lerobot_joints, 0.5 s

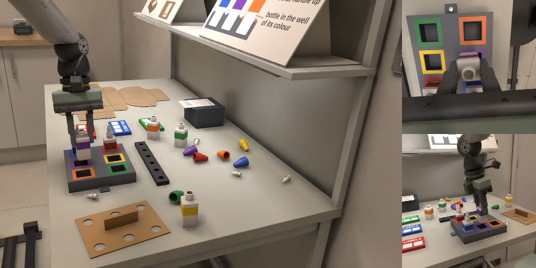R joints -27 9 7 131 -15 48 132, 343 152 98, 1 -20 -98, -100 -5 0, 31. Torso joints 466. Base. Camera 292 -695 465, 37 84 -39, 92 -38 5
{"j1.pos": -27.0, "j2.pos": 8.9, "j3.pos": 6.7, "j4.pos": 130.6, "j5.pos": -15.1, "j6.pos": 47.6, "j7.pos": 131.8, "grip.pos": 28, "t1.pos": 465.7, "forward.pos": 0.0, "left.pos": 0.0, "turn_left.pos": 0.0}

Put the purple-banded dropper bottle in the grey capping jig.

{"j1.pos": -28.1, "j2.pos": 9.5, "j3.pos": 6.9, "j4.pos": 131.2, "j5.pos": -15.1, "j6.pos": 47.2, "j7.pos": 135.9, "grip.pos": 0, "t1.pos": 465.8, "forward.pos": 0.0, "left.pos": 0.0, "turn_left.pos": 0.0}
